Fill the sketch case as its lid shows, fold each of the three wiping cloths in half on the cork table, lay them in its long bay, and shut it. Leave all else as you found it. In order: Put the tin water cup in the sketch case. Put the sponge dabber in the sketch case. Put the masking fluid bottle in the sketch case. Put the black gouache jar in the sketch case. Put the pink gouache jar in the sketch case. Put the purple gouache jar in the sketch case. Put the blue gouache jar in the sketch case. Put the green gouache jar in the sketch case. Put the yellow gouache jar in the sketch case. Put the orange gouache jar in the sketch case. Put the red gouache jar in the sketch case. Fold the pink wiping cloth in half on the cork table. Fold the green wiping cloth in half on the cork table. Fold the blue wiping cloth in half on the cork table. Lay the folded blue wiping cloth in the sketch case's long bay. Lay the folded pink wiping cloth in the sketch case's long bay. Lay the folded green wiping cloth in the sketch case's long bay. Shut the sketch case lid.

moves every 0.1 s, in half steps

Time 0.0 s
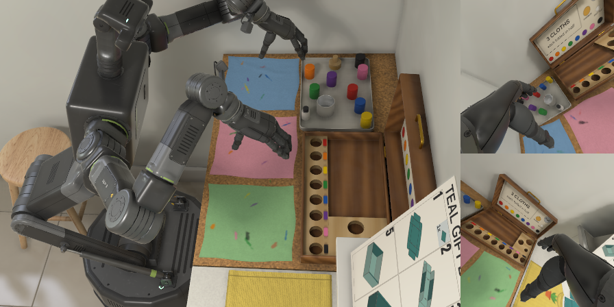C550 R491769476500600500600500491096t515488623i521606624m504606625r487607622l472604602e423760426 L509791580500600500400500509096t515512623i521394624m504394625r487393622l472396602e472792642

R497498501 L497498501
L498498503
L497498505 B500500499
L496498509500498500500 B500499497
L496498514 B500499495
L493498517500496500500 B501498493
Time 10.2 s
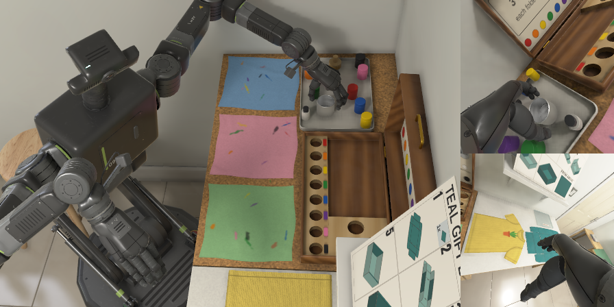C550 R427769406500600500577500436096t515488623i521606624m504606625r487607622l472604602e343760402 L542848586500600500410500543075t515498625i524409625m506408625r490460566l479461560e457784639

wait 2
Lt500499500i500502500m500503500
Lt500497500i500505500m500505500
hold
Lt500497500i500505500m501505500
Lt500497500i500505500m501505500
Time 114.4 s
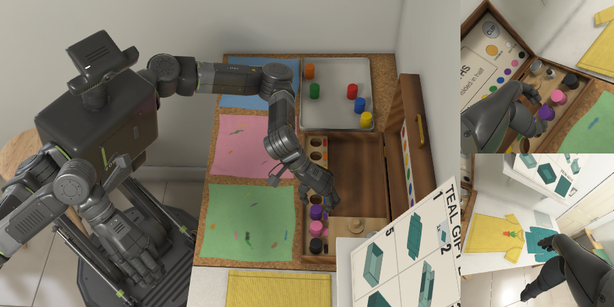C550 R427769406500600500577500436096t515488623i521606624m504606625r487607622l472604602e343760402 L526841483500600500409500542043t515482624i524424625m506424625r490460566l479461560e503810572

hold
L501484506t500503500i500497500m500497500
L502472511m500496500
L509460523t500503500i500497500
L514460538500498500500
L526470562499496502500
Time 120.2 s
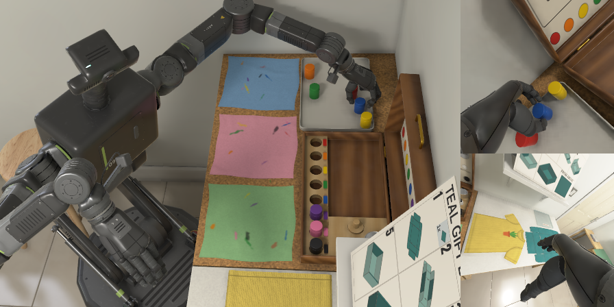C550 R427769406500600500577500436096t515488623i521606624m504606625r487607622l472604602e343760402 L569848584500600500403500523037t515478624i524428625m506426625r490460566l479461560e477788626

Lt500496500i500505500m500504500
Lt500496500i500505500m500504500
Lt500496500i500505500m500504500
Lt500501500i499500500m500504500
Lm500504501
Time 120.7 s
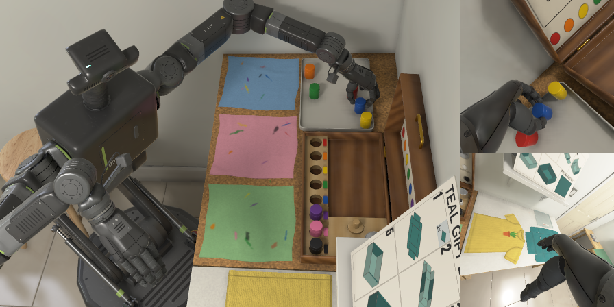C550 R427769406500600500577500436096t515488623i521606624m504606625r487607622l472604602e343760402 L569848584500600500403500523029t515476625i524432626m506432625r490460566l479461560e477788626

Lt500498499i499502499m500499500
Lt501488498i500506499m500502499r500500499l500500499
Lt502481495i499509498m500505497r500500497l500500497
Lt502482496i499509498m500507498l501500497
Li499510498r500500497
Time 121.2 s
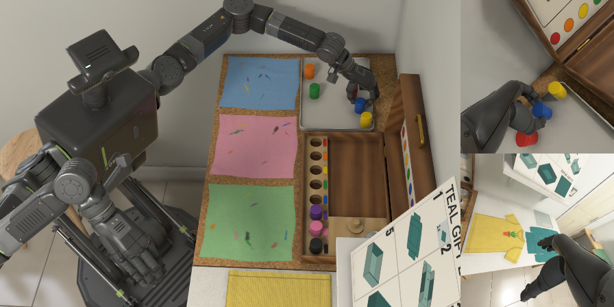C550 R427769406500600500577500436096t515488623i521606624m504606625r487607622l472604602e343760402 L569848584500600500403500523026t515474624i524432625m506432625r490460564l479461557e477788626

Lm499507498r500500497l501499497
Lr500500497
Lt502483495i498510497r500500497
Lt502482495i498511497m500507497r500500497l500500498
L498490499l500500498
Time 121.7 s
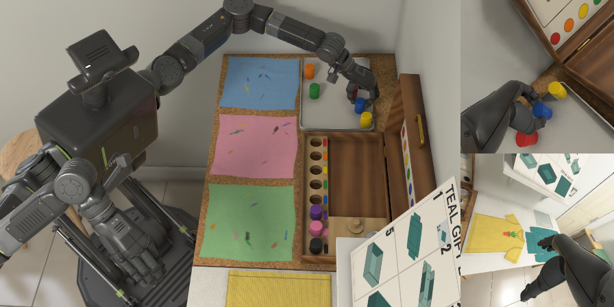C550 R427769406500600500577500436096t515488623i521606624m504606625r487607622l472604602e343760402 L569848584500600500403500523026t515474624i524433626m506433625r490460560l479460554e477788626

L498480499t502481495r500499497l500500498
L498462499l500499498
L496446499t502480494m500507497
L493430493i498512496r499499499
L487420480t502479494m500508497l500499499
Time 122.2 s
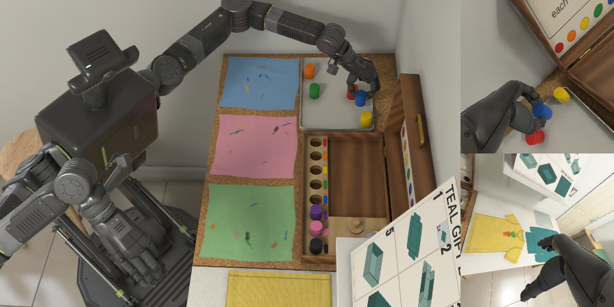C550 R427769406500600500577500436096t515488623i521606624m504606625r487607622l472604602e343760402 L569837583500600500403500523025t515474624i524433625m506433624r490459557l479459551e476787627

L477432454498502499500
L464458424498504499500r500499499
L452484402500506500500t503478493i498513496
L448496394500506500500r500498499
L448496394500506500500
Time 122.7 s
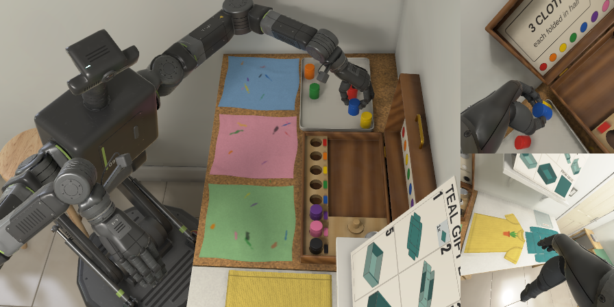C550 R427769406500600500577500436096t515488623i521606624m504606625r487607622l472604602e343760402 L560831564501600500404501526025t515474624i523433625m506434624r490457556l478459551e478788625

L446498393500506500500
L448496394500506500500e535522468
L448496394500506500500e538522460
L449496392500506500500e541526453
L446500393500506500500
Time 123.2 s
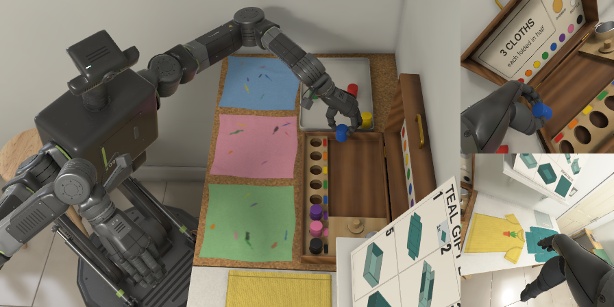C550 R427769406500600500577500436096t515488623i521606624m504606625r487607622l472604602e343760402 L548830539501600500405501531021t515471624i523435625m506435624r490457556l478458551e486794617

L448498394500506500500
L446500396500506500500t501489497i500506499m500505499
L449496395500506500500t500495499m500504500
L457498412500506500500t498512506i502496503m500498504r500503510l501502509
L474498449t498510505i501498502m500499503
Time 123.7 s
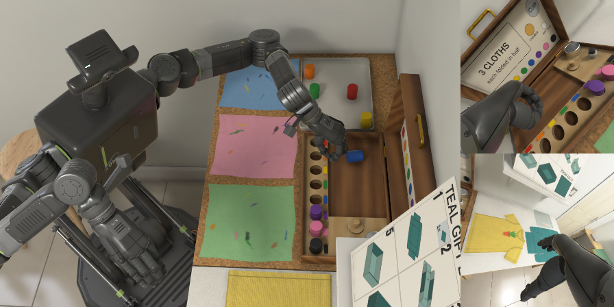C550 R427769406500600500577501436096t515488623i521606624m504606625r487607622l472604602e343760402 L537831515501600500406501535001t516458622i523443624m506442624r490459560l479460555e496801601

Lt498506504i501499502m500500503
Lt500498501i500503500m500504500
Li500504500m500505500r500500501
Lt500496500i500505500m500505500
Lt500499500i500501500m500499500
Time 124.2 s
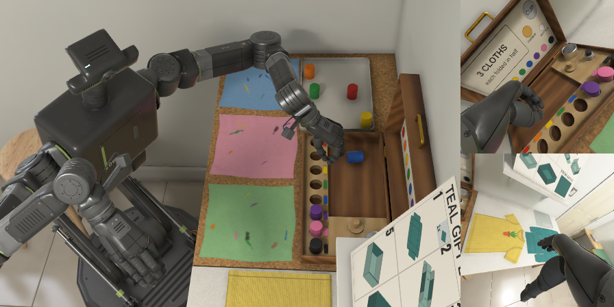C550 R427769406500600500577500436096t515488623i521606624m504606625r487607622l472604602e342760402 L536831515501600500407501536000t515459624i524446625m506447625r490460566l479461560e497802599

L504498505t500509500i500492500m500491500
L511498512500498500500t500516500i500486500m500485500
L522498524500496500500t500520500i500483500m500482500
L533498534500496500500t500520500i500481500m500482500
L545498544500494500500t500518500i500482500m500483500
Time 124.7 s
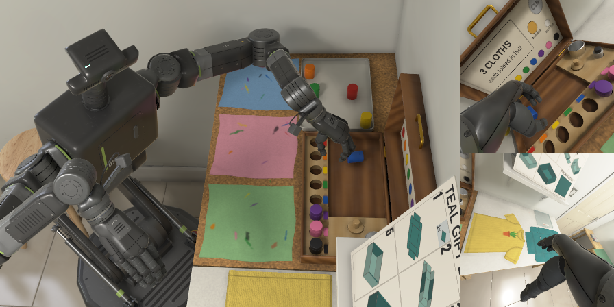C550 R427769406500600500577500436096t515488623i521606624m504606625r487607622l472604602e342760402 L541831519501600500406500534042t515481624i524425625m506424625r490460566l479461560e496801601

L554500552500492500500
L559500556500492500500
L558500554500492500500
L550500547500494500500
R497498501 L540500541500494500500
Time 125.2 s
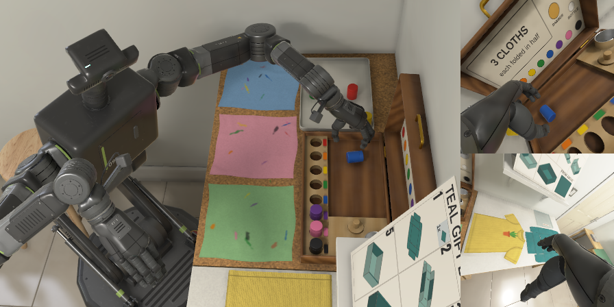C550 R427769406500600500577500436096t515488623i521606624m504606625r487607622l472604602e343760402 L554832531500600500404500528059t515490624i524416625m506416625r490460566l479461560e493800606

L531498530
L520498520
L510498511
L502498504500498500500
hold
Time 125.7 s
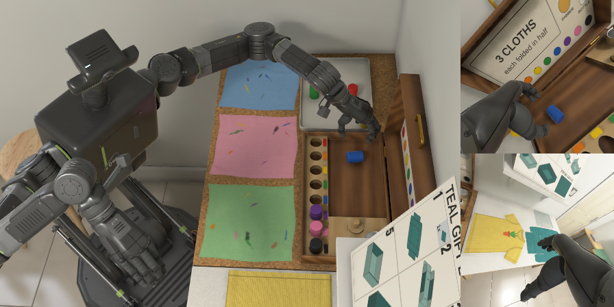C550 R427769406500600500577500436096t515488623i521606624m504606625r487607622l472604602e343760402 L558832535500600500403500526060t515490624i524416625m506416625r490460566l479461560e493800607

hold
hold
L497498501501504498500t500498500
L497498501498510499500t500493500i500503500m500502500r500500499
L497500501498516499500t500498500r500501500
L497500501499520502500t500495500m500502500r500500499
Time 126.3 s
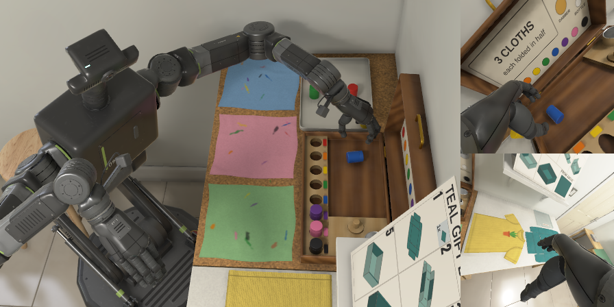C550 R427769406500600500577500436096t515488623i521606624m504606625r487607622l472604602e343760402 L558832535500600499405500531054t515486624i524418625m506417625r490460566l479461560e492799608

L497502501499524502500t500502500r500500501
L497500498497530501500t500501500
L497502498497534501500
L496502499497536501500
L496502499499536502500
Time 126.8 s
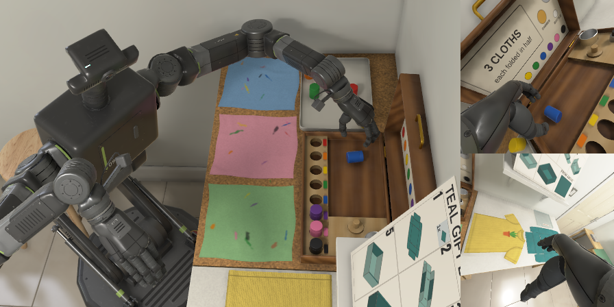C550 R427769406500600500577500436096t515488623i521606624m504606625r487607622l472604602e343760402 L558833534499600499415500553054t515487624i524419625m506418625r490460566l479461560e491799610

L496502499499536502500
L497502498497536501500
L496504499497536501500
L496504499496538502500e503498495
L497504498498538503500
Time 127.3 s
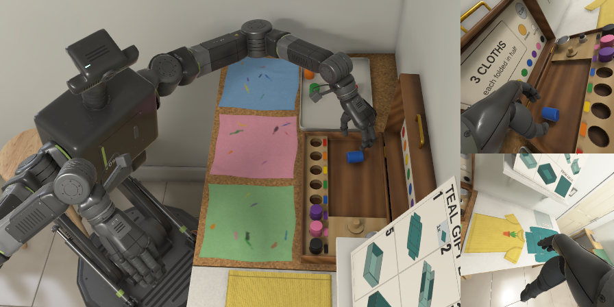C550 R427769406500600500577500436096t515488623i521606624m504606625r487607622l472604602e342760402 L557834534497600498435500576054t515487624i524419625m506418625r490460566l479461560e491799610

L498502499499536502500
L497504498499536502500
L496504499497536501500
L497506498498536503500
L501512498498536506500
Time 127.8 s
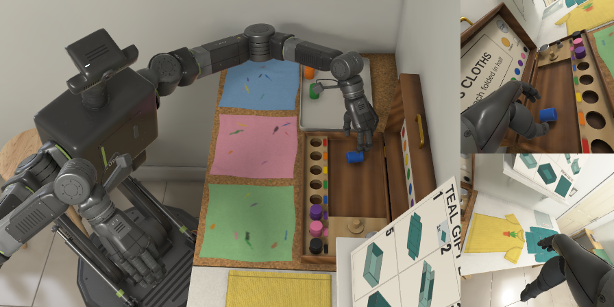C550 R427769406500600500577500436096t515488623i521606624m504606625r487607622l472604602e342760402 L557836534494600497460500592054t515487624i524419625m506418625r490460566l479461560e493801606

L507520497498536511500
L510526499497532512500
L510526499497528512500
L507520500498522511500
L504516498497518508500
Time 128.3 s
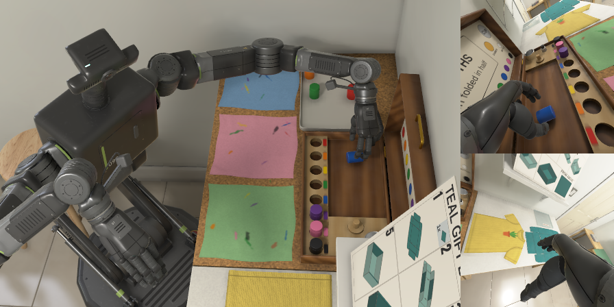C550 R427769406500600500577500436096t515488623i521606624m504606625r487607622l472604602e342760402 L559842533484599498485500599054t515487624i524419625m506418625r490460566l479461560e498805594

L501510498499514504500
L500508500501510503500
L500502500
hold
hold
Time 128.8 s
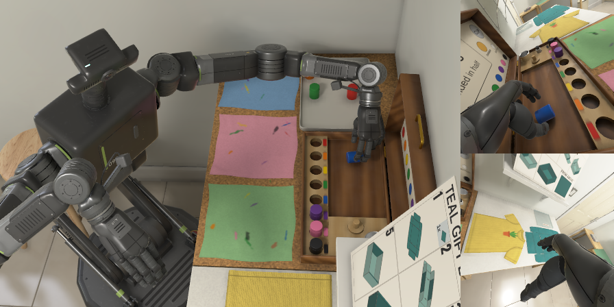C550 R427769406500600500577500436096t515488623i521606624m504606625r487607622l472604602e342760402 L560844533482598499492500600054t515487624i524419625m506418625r490460566l479461560e500805589

hold
L497502501
L499510502
L499516502
L500516500
L498516499
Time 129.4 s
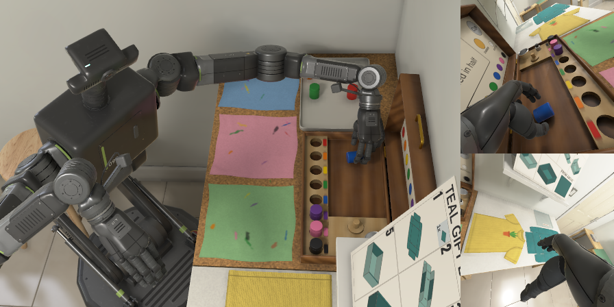C550 R427769406500600500577500436096t515488623i521606624m504606625r487607622l472604602e342760402 L560847533482598499491500600054t515487624i524419625m506418625r490460566l479461560e500806589

L497518501
L497518501499500502500
L497518501
L498512499
L500508500
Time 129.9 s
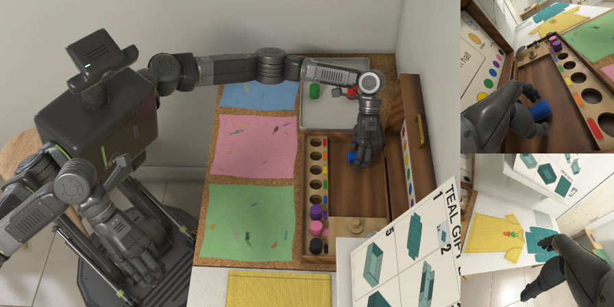C550 R427769406500600500577500436096t515488623i521606624m504606625r487607622l472604602e342760402 L560852533481598498491500600054t515487624i524419625m506418625r490460566l479461560e500808588

L499502502
L497500501
hold
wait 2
Lt500495500i500505500m500505500
hold
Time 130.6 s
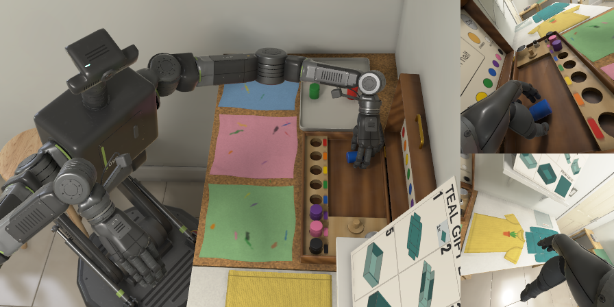C550 R427769406500600500577500436096t515488623i521606624m504606625r487607622l472604602e342760402 L560852533481598498491500600052t515487624i524420625m506419625r490460566l479461560e500808588

Li500505500m500505500
Lt500496500i500505500m500505500
Lt500496500i500505500m500505500
Li500505500m500505500
Lt500496500i500505500m500505500
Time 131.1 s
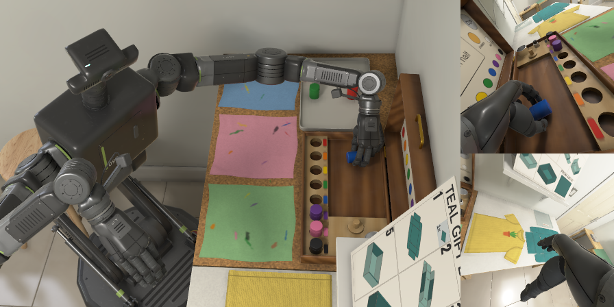C550 R427769406500600500577500436096t515488623i521606624m504606625r487607622l472604602e342760402 L560852533481598498491500600037t515480624i524428625m506427625r490460566l479461560e500808588

Lt500496500i500505500m500505500
Lt500496500i500505500m500505500
Lt500499500i500505500m500505500
Lt500497499i500501499m500501499
Lt500489498i499503499m500503499r500500498l500500498
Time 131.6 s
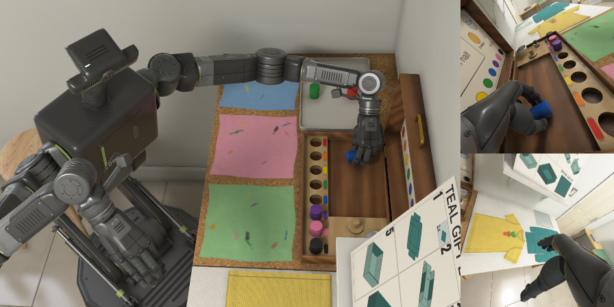C550 R427769406500600500577500436096t515488623i521606624m504606625r487607622l472604602e342760402 L560852533481598498491500600031t515479625i524433626m506433626r490460566l479461560e500808588

Lt501482496i499505499m500505498r500500497
Lt501482495i499508498m500507497l500500497
Lt502483496i499510498m500509497r500500497
Lm500510496r500500497l501500498
Lm500510497l501499498
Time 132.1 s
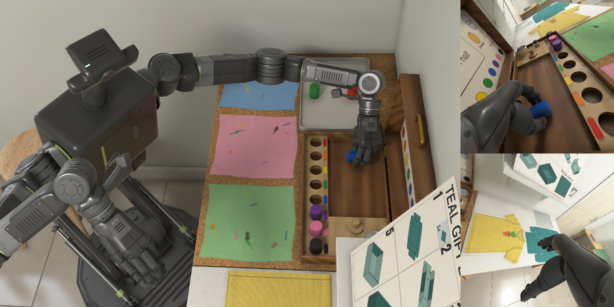C550 R427769406500600500577500436096t515488623i521606624m504606625r487607622l472604602e342760402 L560852533481598498491500600028t515476624i524432626m506432625r490460562l479460556e500808588

Lr500500497l501499498
hold
L497496501m499508497r500500497l500500498
L497490501499500497500
L494482501502500494500t501482496r500499497l500500498
L492478502502498489500
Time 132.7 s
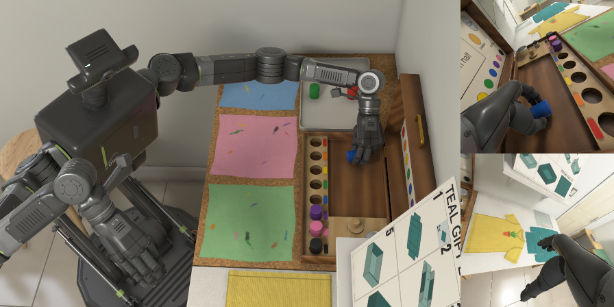C550 R427769406500600500577500436096t515488623i521606624m504606625r487607622l472604602e342760402 L560851533482598498491500600028t515476624i524433626m506433625r490460558l479460553e499808589

L488478500503496485500
L488482500503494481500r499499499l500499499
L488486500505492477500e482486550
L488492500508490474500
L487494498509488472500r500498499
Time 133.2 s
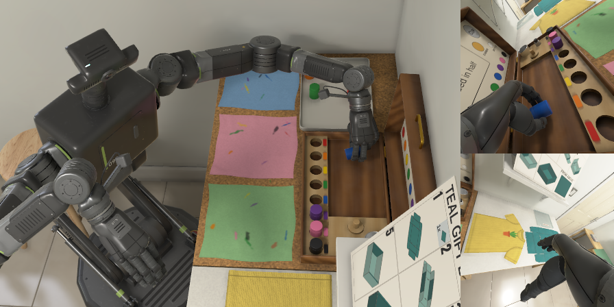C550 R427769406500600500577500436096t515488623i521606624m504606625r487607622l472604602e342760402 L558848534498600502486498599028t515476624i524433626m506433625r490458556l478459551e495806600

L485494497507490471500
L485492497507490471500
L487494498507490471500
L487494498507488471500
L487494498507490471500
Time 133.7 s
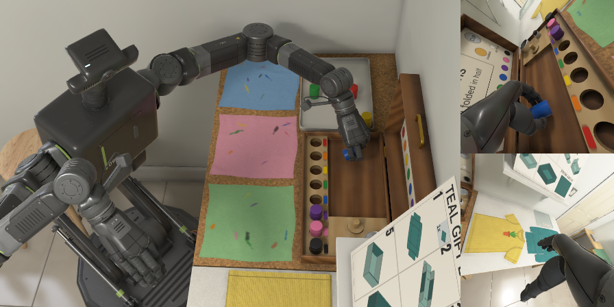C550 R427769406500600500577500436096t515488623i521606624m504606625r487607622l472604602e342760402 L556847533521597509476496597028t515476624i524433626m506433625r490457556l478459551e491802610

L488494497507490471500
L488494497507490471500
L488494497507490471500
L487494498507488471500
L485496497509488472500
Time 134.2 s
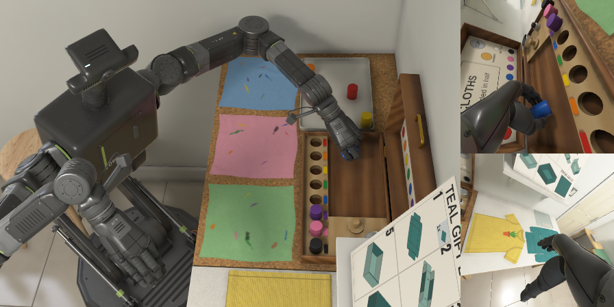C550 R427769406500600500577500436096t515488623i521606624m504606625r487607622l472604602e342760402 L555846533542589517467497594028t515476624i524433626m506433625r490457556l478459551e488800614

L487496498509490472500
L489496498509490472500
L491496499506492476500
L492496497504492479500
L493496500504494486500
